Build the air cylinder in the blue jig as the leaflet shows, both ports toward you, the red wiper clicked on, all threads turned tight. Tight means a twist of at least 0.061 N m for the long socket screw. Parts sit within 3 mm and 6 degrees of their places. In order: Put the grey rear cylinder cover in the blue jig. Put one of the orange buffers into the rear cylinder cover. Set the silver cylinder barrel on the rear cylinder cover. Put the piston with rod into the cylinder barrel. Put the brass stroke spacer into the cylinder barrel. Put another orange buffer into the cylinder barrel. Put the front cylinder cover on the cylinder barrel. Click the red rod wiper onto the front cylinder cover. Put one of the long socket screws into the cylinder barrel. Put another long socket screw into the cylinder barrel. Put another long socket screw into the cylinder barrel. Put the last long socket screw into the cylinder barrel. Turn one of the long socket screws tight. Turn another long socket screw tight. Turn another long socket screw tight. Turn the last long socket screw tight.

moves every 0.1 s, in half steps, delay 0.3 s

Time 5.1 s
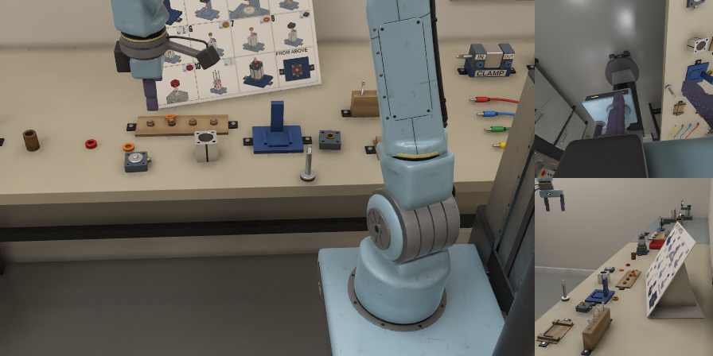C541 R457642457500600500495500600072e538577454

hold
R497506507
R493516516
R485532534500498500500
R477548552500498500488
R469566571500498500500
R462580584500498500500
R459588591500496500500
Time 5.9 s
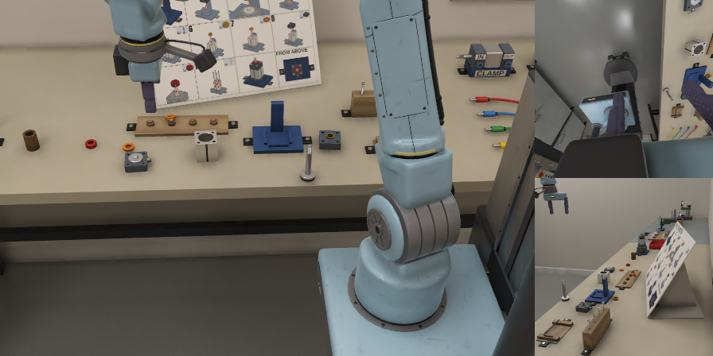C541 R455647462500600500494500600070e535579458

R459592593500496502500e451558583
R461590591e454564578
R461590591500498502500e454568570
R461592589500496500500e453572564
R461594589e452576560
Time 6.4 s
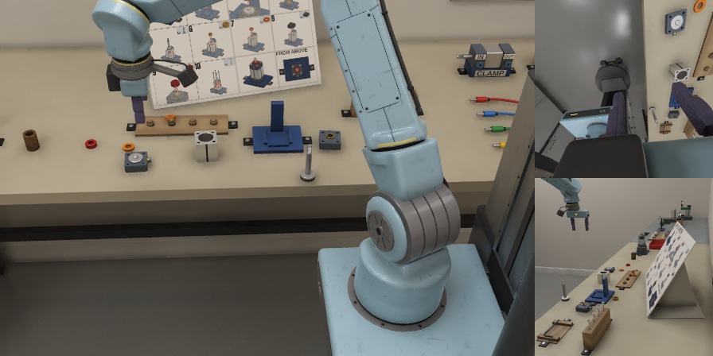C541 R444670485500600500491500600060e523591478

R467588579502498502500e458572550
R471578564502498502500
R480564546
R488552529
R495540513
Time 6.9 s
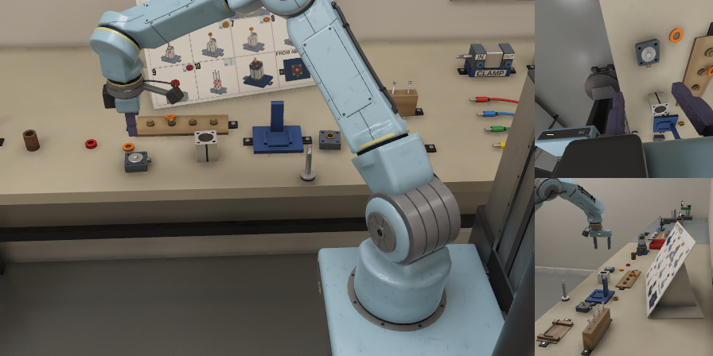C541 R434697510500600500489500599060e508614497

R497528505500498500500
R498518500
R500506500
hold
hold
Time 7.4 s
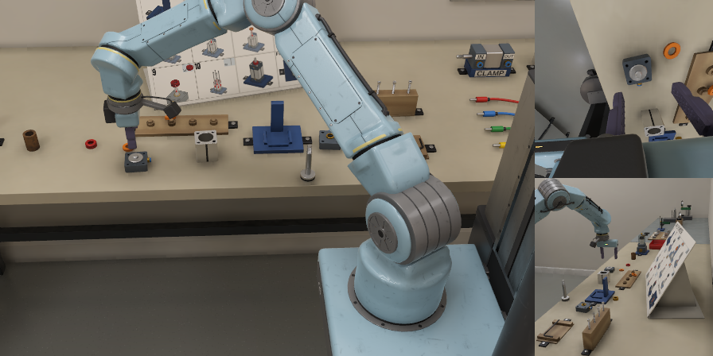C541 R432707514500600500488500599060e505621500

R500502500
R500510498
R500522498
R500538498500502500500
R500548498
R500548498e490528512
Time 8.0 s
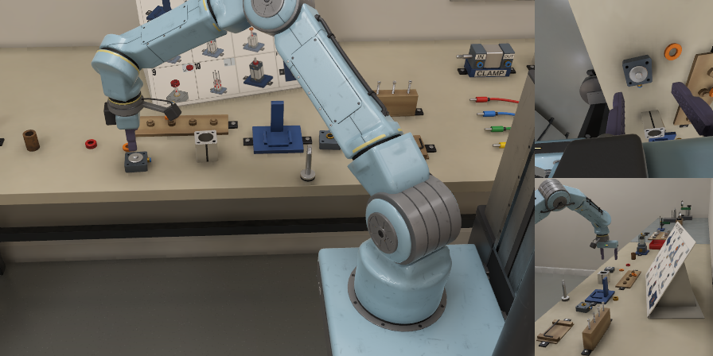C541 R432708513500600500488500599060e505621500

R500538500e492526512
R500528500
R500520500500500500490
R499510504
R500502508
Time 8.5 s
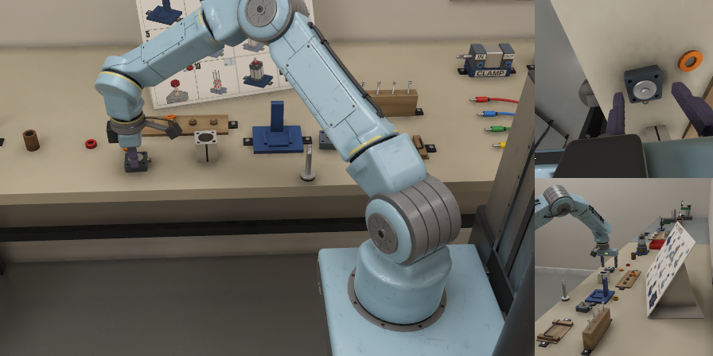C541 R432719513500600500488500599060e502627503

hold
R500500502
R498500500500500500460
R500500500500500500460
R500500500500500500490
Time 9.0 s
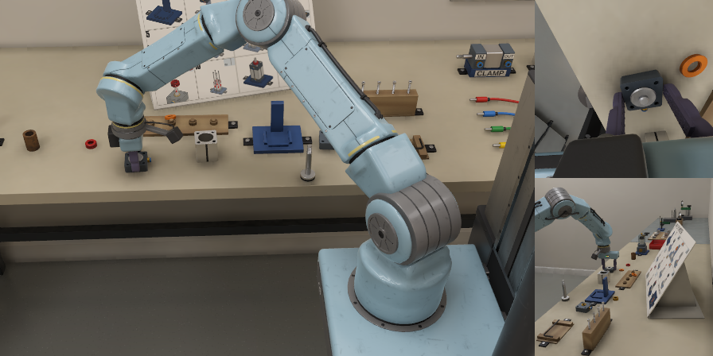C541 R432722514500600500488500599050e502629504

R500500500500500500490
R500500500500500500490
hold
hold
hold
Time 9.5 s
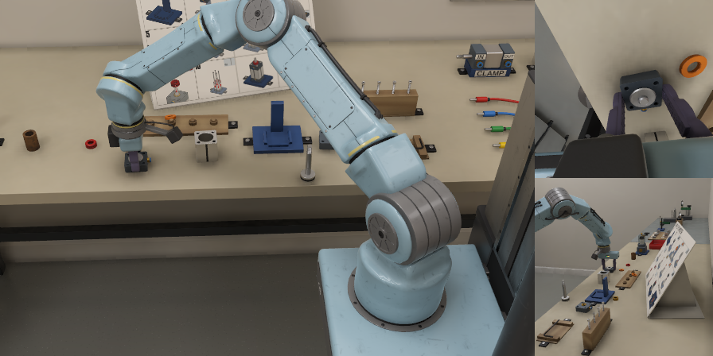C541 R432722514500600500488500599046e502629504

hold
R500486500
R504468501500504500500
R525448509500516500500
R547436516500532500500
R574428526500550500500e569432495
R593428532500564500500e582426492
R607432539500572500500e589426484
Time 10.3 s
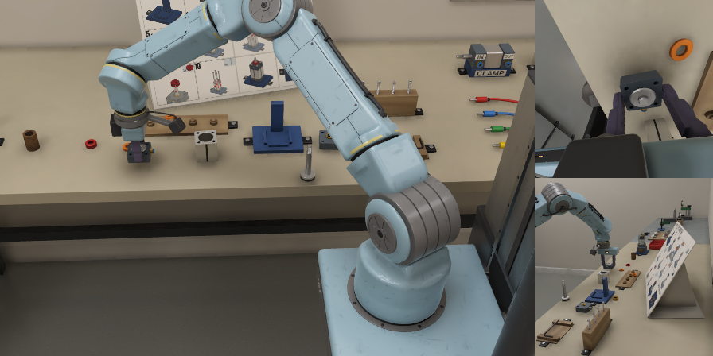C541 R435714515500600500497500600046e505625503

R616436542500578500500e589428476
R620446543500580498500e584436471
R623458544500582498500
R625476546500586500500
R627494547500586500500
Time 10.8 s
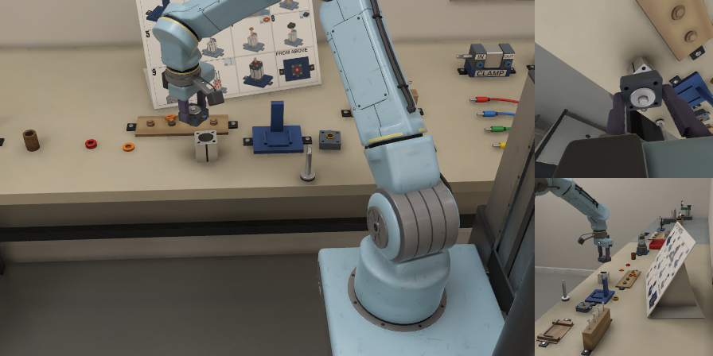C541 R463695525500600500558500581046e526605499

R612522541500576498500e546488496
R589550533500560498500
R559570524500540500500
R531574511500522500500
R513568503
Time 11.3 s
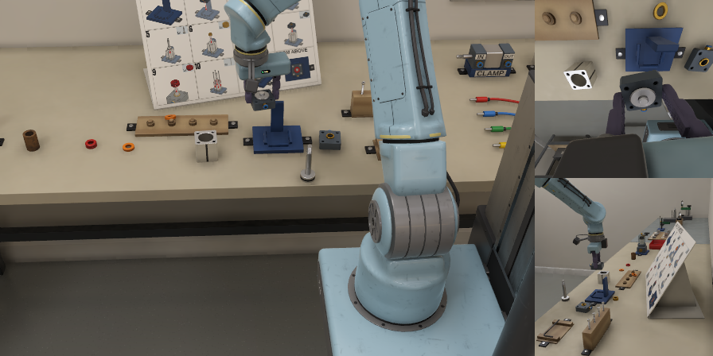C541 R495694536500600500598500519046e544595492

R502554502500502500500
R500536500
R500524500
R500512500
hold
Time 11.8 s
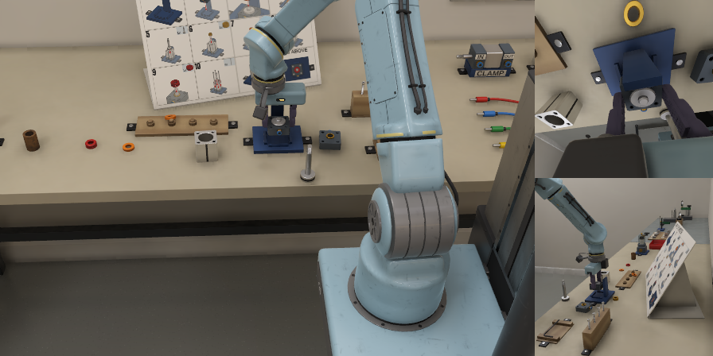C541 R501712539500600500600500504046e543601500

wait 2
R498500502
R499502504500500498500
R500506508
R498508509
R500506508
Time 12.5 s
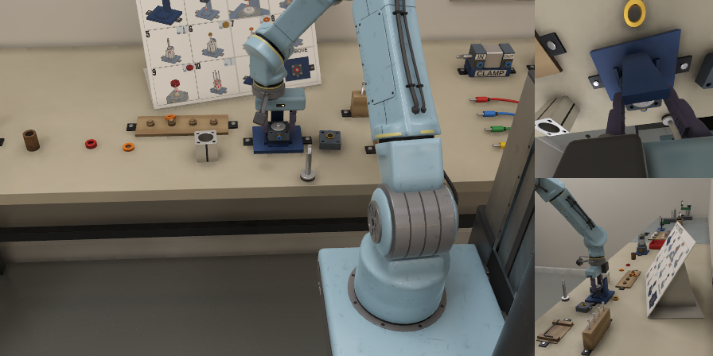C541 R501714539500600500600500505046e542603502

R499506504
R500506502
R498506500
R500506500
R500506500
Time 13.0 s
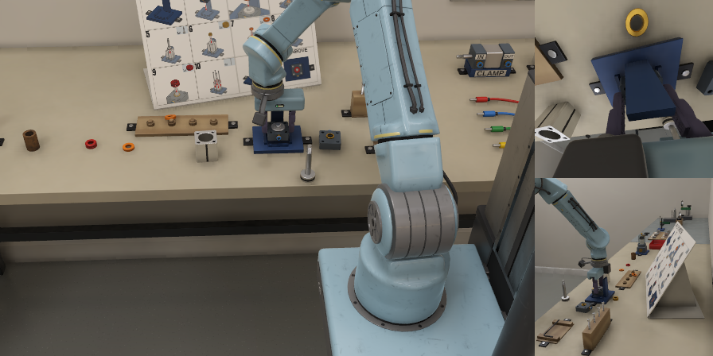C541 R501716541501600500600499505046e541605503

R500506500
R500506500
R500506500
R500506500
R500504500
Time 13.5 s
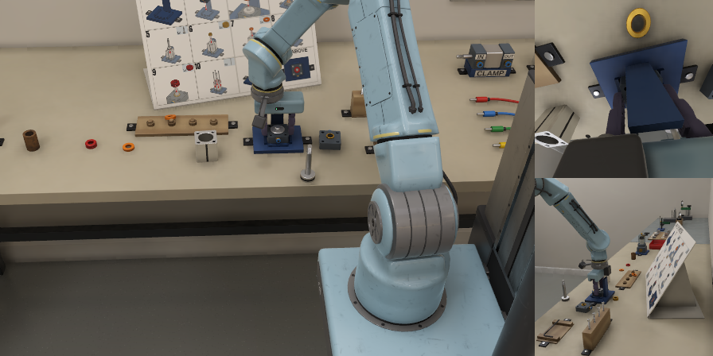C541 R501718541501600500600499505046e541606504

R500506500
hold
R500500500
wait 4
R500500500500500500510
hold
hold
hold
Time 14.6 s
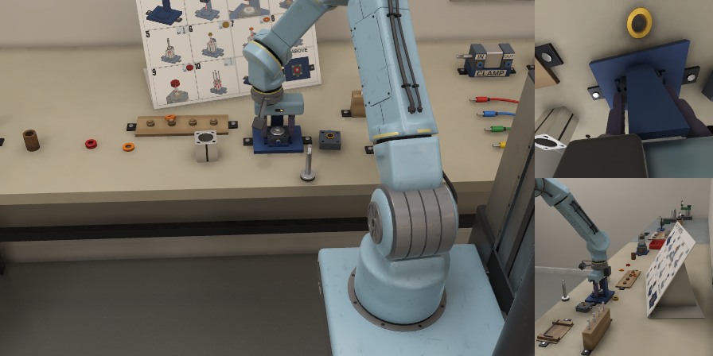C541 R501719541501600500600499505046e540606505

hold
R498498500
R496492501
R496480499
R496466499
R489450498
R471442498
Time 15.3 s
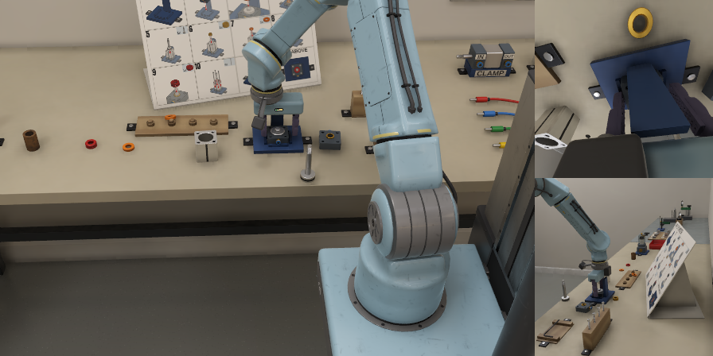C541 R500718541501600500600499505056e540606504

R433444495
R400456492500500500482e453504492
R377470489
R372482488
R370492488
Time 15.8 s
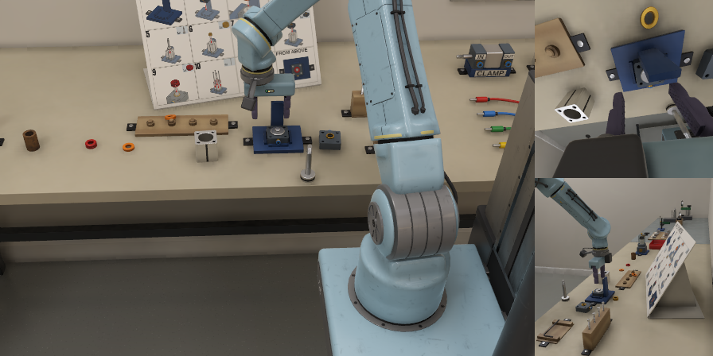C541 R490704540501600500600499504056e536601498

R371500490e417548506
R368508489e413560507
R368516489
R375524489500500502500
R383534489
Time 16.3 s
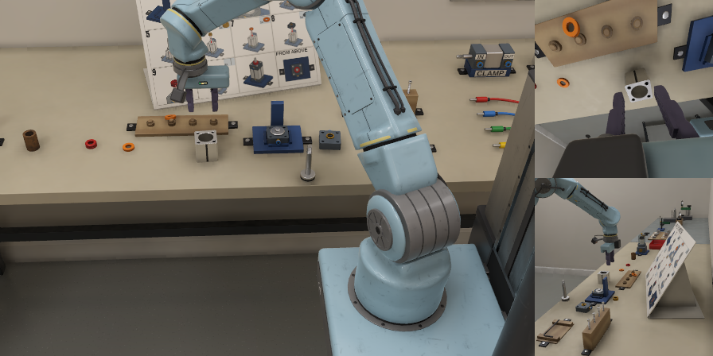C541 R458701537501600500600499504038e518609499

R406542492
R431546495
R459546499
R480542500
R494532501
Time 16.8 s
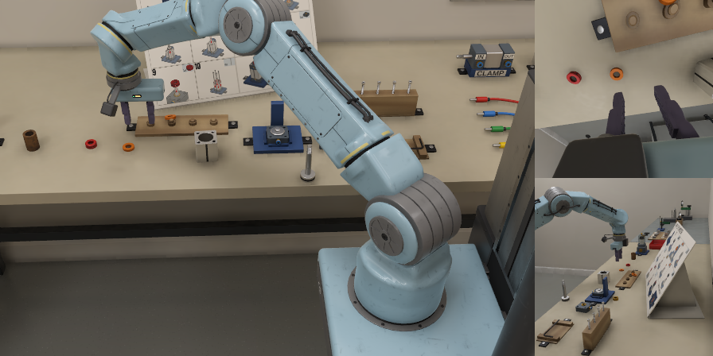C541 R424709534501600500600499504038e490634497

R500524500
hold
hold
hold
hold
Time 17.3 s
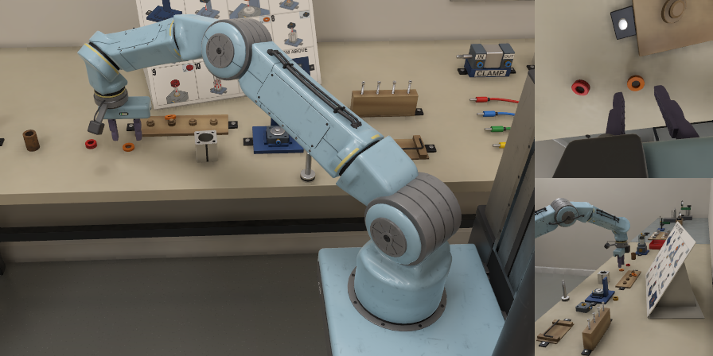C541 R420719534501600500600499504038e487640497

R500512502
R502524502
R502528500
R502522500500500500490
R504514501e504508509
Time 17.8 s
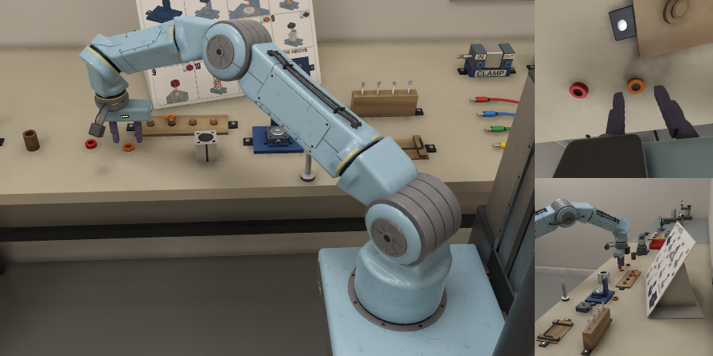C541 R420721534500600500600500504038e487641498

R506504501
hold
hold
R500500500
R500500500500500500471
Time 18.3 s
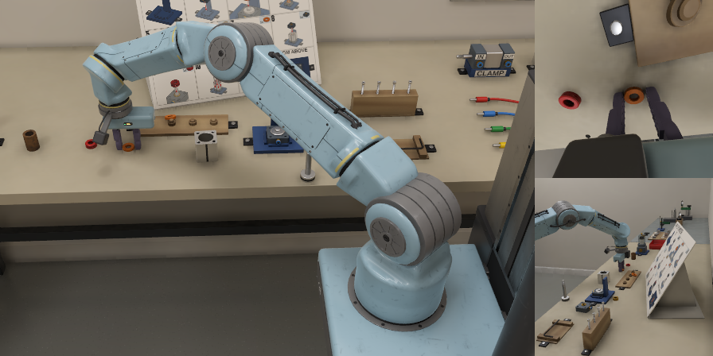C541 R421724534500600500600500504028e488642499

hold
R500500500
hold
hold
hold
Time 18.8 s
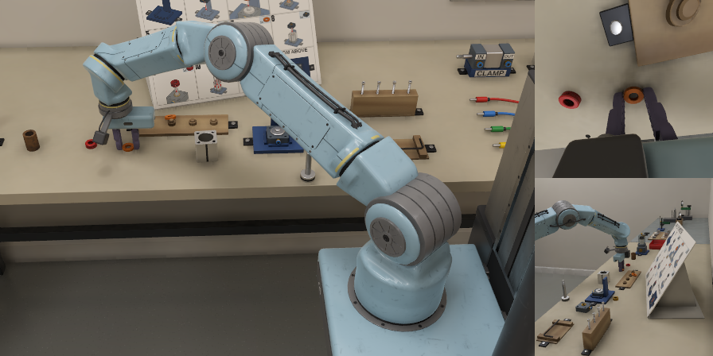C541 R421724534500600500600500504025e488642499

R502488500
R506474501
R527460502
R552456505
R582454508
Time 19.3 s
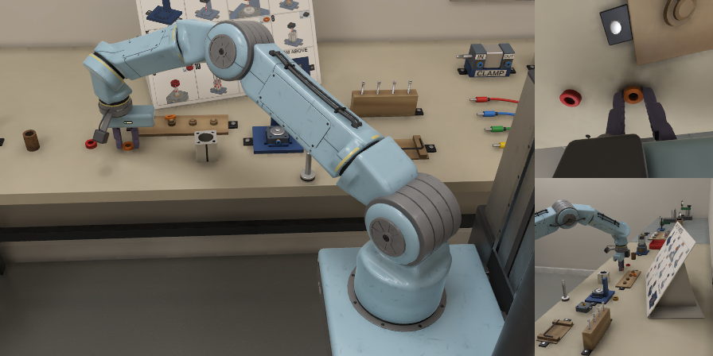C541 R422722534500600500600500504024e488641499

R605458509
R619464510e591420512
R623468511e594428510
R622476512e589438503
R625480511e587444497
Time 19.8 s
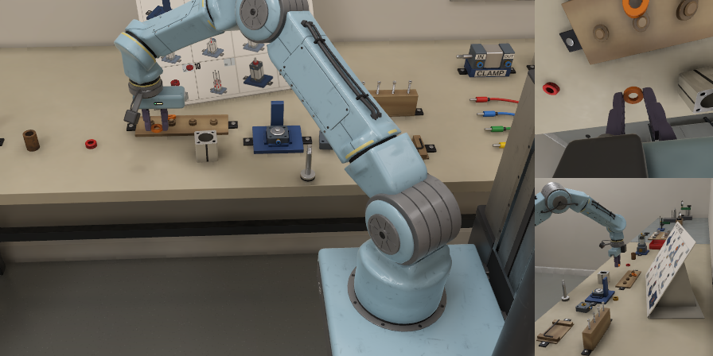C541 R442711536500600500600500504024e502624500

R627484510e585450495
R623490511e580458492
R622496512e576466493
R611502510e567474495
R590508508e552484496
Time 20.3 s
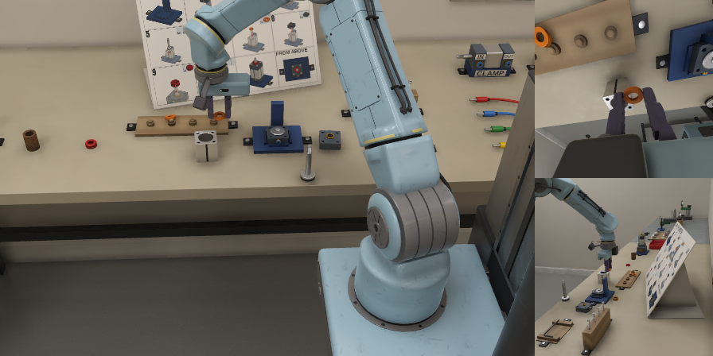C541 R476705539500600500600500504024e527607501

R571514507e539494501
R548524504
R530530504
R513530501
R504522501
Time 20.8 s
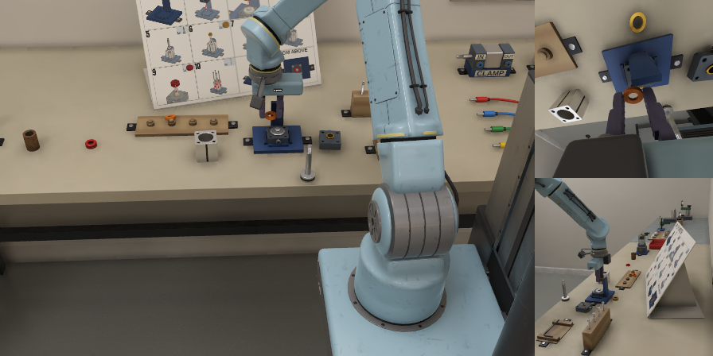C541 R502708541500600500600500504024e545600500

R500512500
hold
hold
hold
R500502500
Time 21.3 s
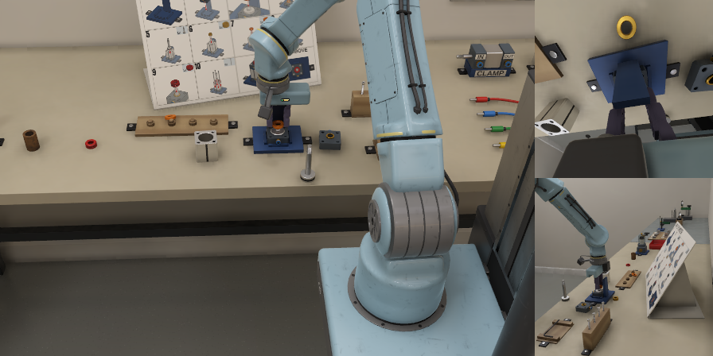C541 R504713541500600500600500504024e544603502

R500506498
R500508498500500498500
R498508500
R498508500
R500506500
R502506500
R500506500
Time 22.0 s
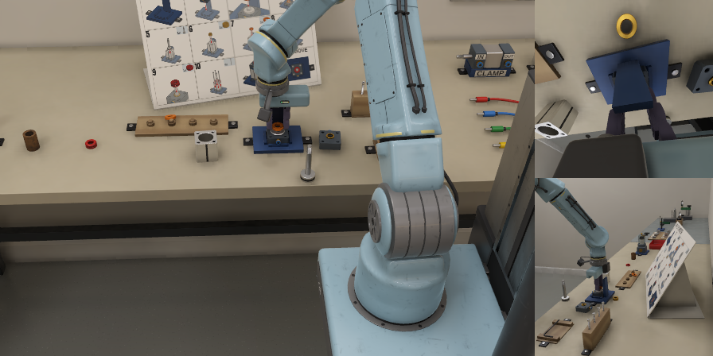C541 R503714541501600499600499504024e543603502

R500508500
R500506500
R500508500
hold
R500500500
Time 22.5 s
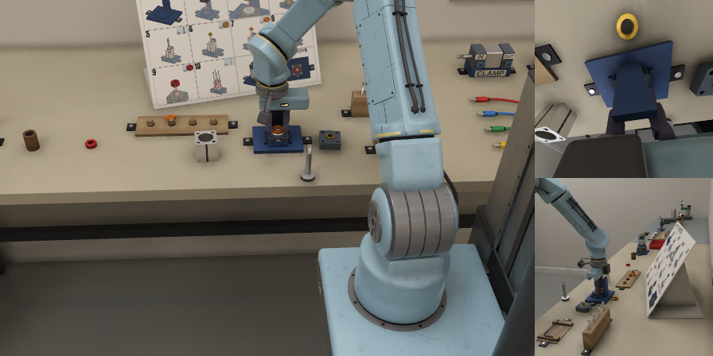C541 R503716541501600500600499504024e543604503

hold
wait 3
R500500500500500500510
hold
hold
hold
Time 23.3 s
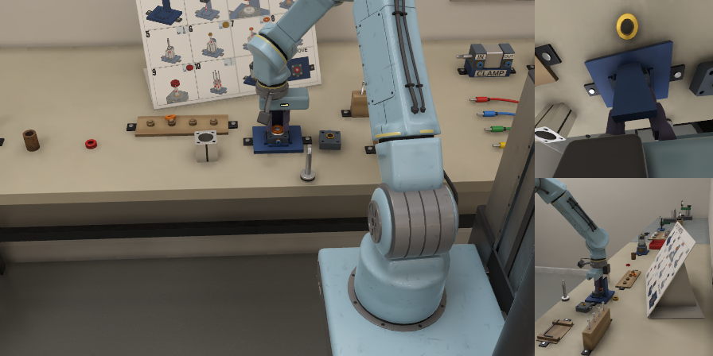C541 R503716541501600500600499504024e543604503

R498500500
R496498501
R496492499
R496480499
R485466495
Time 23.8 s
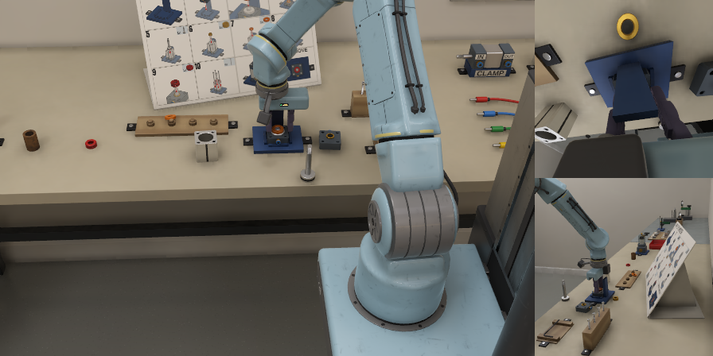C541 R503716541501600500600499504034e543604503

R464456488500498500500
R438448479500496500525
R409446471500496500500
R392456465500494500500e451496482
R383468463500494502500
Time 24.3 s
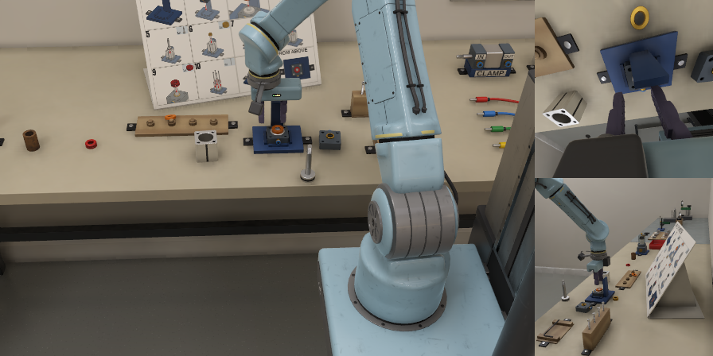C541 R497708539501600500600499505034e542601500

R392486465500494502500
R405506470
R432524478500496500500
R462536488
R482540494
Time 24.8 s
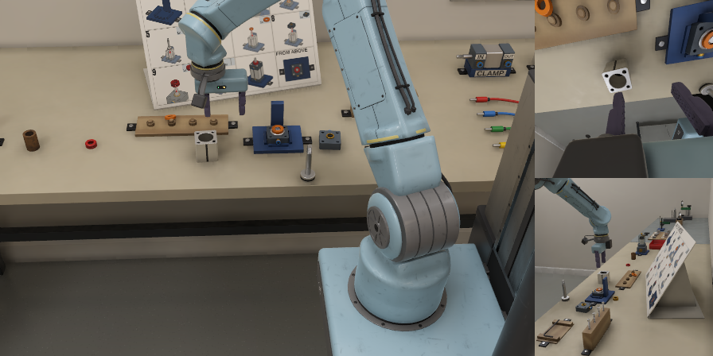C541 R468699530500600500599500511059e527601495

R496534499
R500522500
hold
R500502500
hold
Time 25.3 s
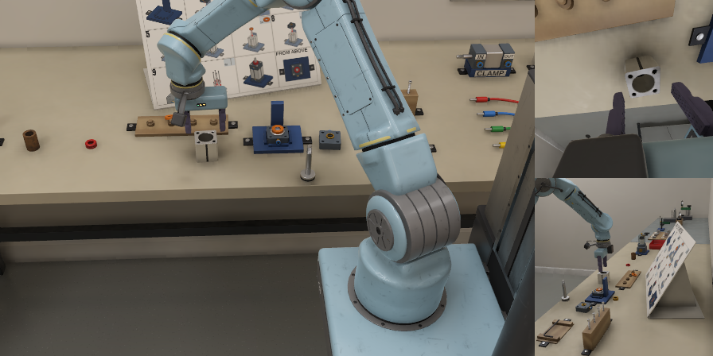C541 R461708528501600500599499512059e518607497

hold
R502510502e504508509
R504522501
R502530500
R500530500500498500500
R500526500
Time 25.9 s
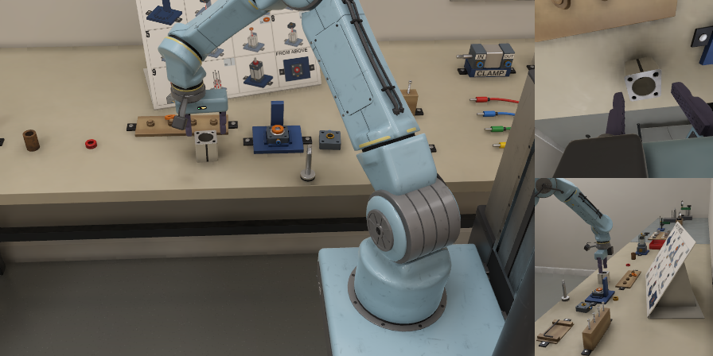C541 R461711528500600500599500512059e518609498

R500520500500500500490
R502508500
R506502501
R507500503
hold
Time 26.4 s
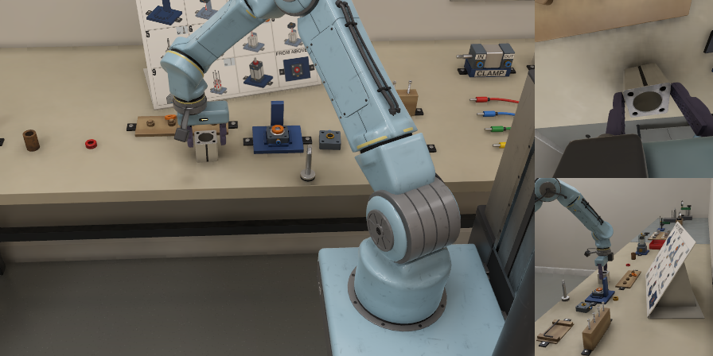C541 R461717528500600500599500513050e516611500

hold
R500500500500500500460
R500500500500500500460
R500500500500500500460
R500500500500500500490
R500500500500500500490
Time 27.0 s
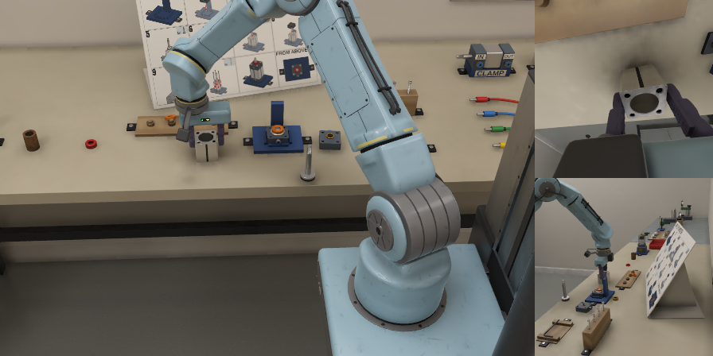C541 R462717528500600500599500512047e517611500

R500500500500500500490
hold
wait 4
R502488500
R506474501
R524460507
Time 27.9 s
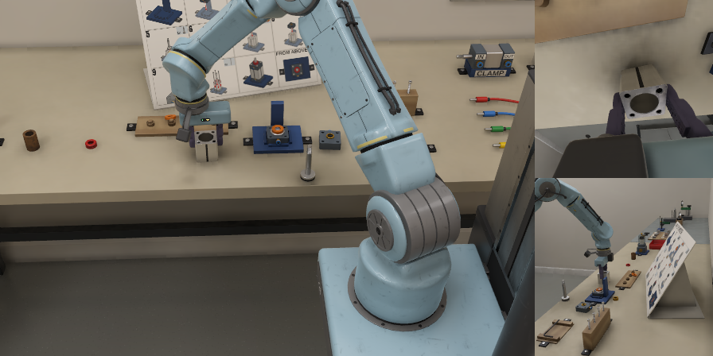C541 R462717528500600500599500512046e517611500

R546450514500502498500
R575440524500506500500
R597440529500506500500e579454486
R606450532498506500500e581462488
R604464532498506498500e571470488
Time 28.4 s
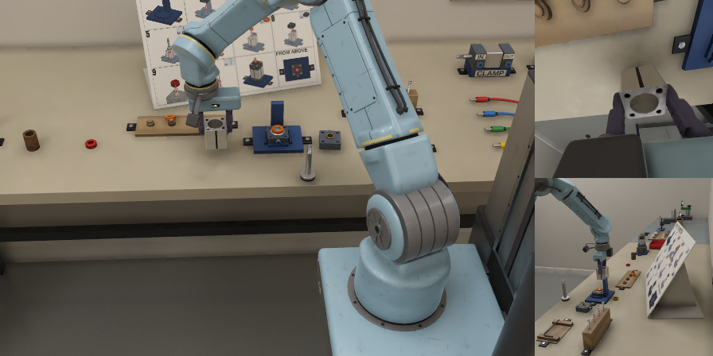C541 R470707530501600500599499511046e522606498

R590484527500506498500e556482492
R571502523
R546522514500502500500
R525532509500502500500
R509532504
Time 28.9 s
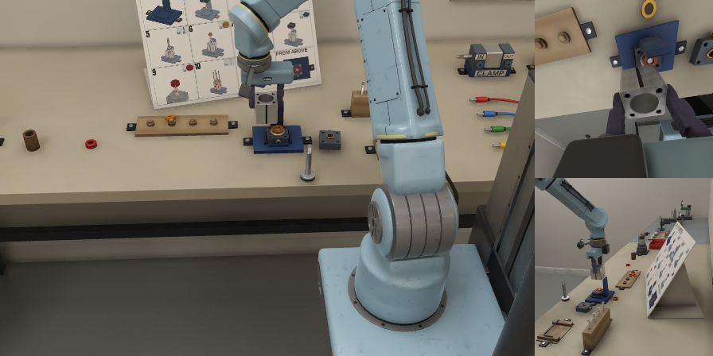C541 R496698538500600499600500505046e542596494

R502524502
R500512498
hold
hold
hold
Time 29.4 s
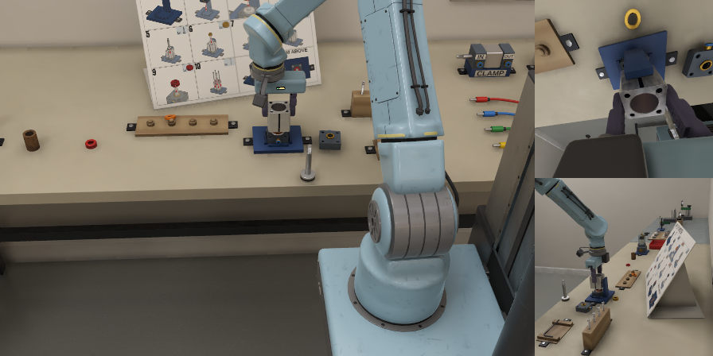C541 R501705540500600499600500505046e544599497

R500500502
R499502506
R499504506
R499504504
R499504504502500500500
R500504502
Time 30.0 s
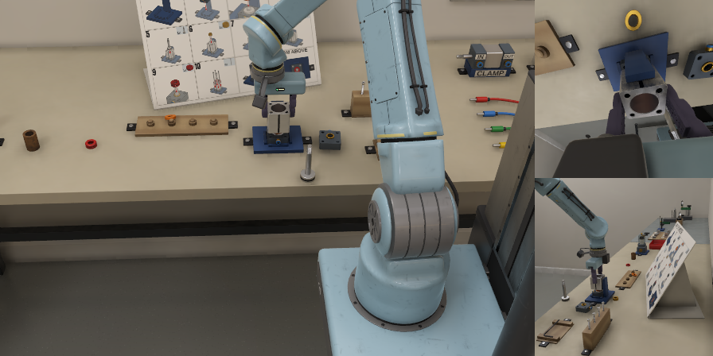C541 R501706541500600499600500505046e544599498

R500504500
R500506500
R500506500
R500506500
R500506500
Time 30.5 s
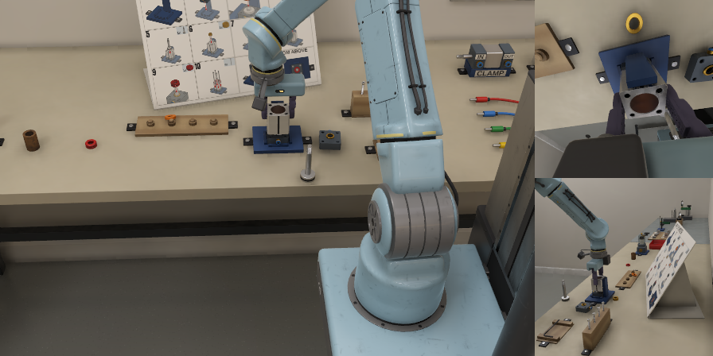C541 R501707541500600500600500505046e543600499

R500506500
R500506500
R500506500
R500506500
R500504500
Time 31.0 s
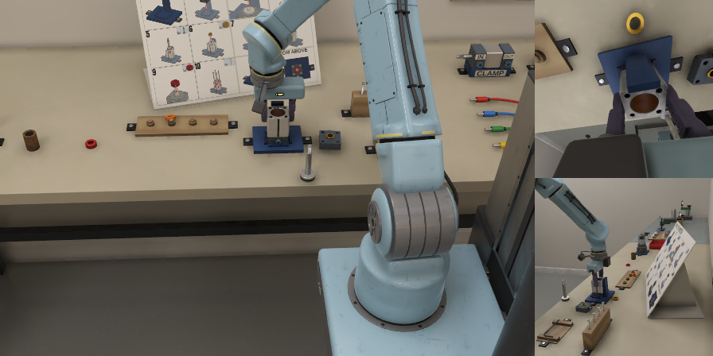C541 R501709541500600500600500505046e543601500

R500506500
R500500500
hold
hold
hold
hold
R500500500500500500510
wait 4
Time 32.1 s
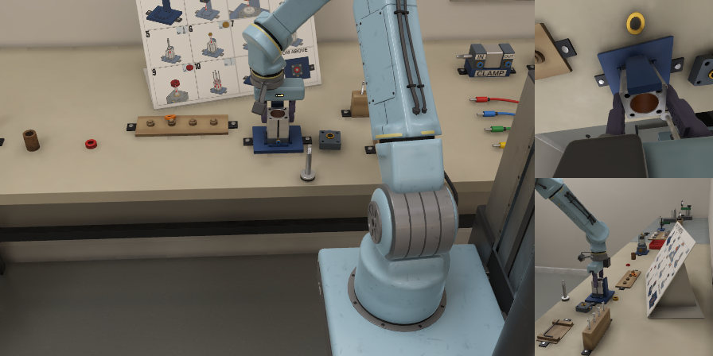C541 R501710541500600500600500505052e542601500

R498498500
R496496501
R496490499
R498480498
R502464498
R503450495
